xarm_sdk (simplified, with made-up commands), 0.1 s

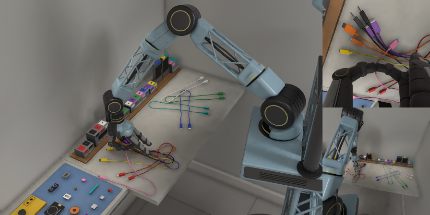R 712 0 858, -14 -4 -99, -97 -20 14, 0, tips 0 -11 158, 30 102 174, 0 6 160, -30 102 174. Base. Camera 116 1435 2290, 22 -76 -61, -96 -27 -2
arm.set_servo_cartesian([711.9, -0.2, 857.6, 171.8, -0.9, -78.0])
arm.set_gripper_position(0)
arm.move_thumb(0.0, -10.6, 157.8)
arm.move_index(30.3, 101.7, 174.1)
arm.move_middle(0.0, 6.3, 160.1)
arm.move_ring(-30.3, 101.7, 174.1)
base.move(0.0, 0.0, 0.0)

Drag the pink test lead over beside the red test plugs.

arm.set_servo_cartesian([707.0, -8.9, 873.3, 173.6, 7.5, -86.0])
arm.move_thumb(0.0, 3.1, 148.6)
arm.move_index(30.3, 107.2, 170.0)
arm.move_middle(0.0, -16.8, 144.1)
arm.move_ring(-30.3, 107.2, 170.0)
base.move(0.1, 0.0, 0.0)
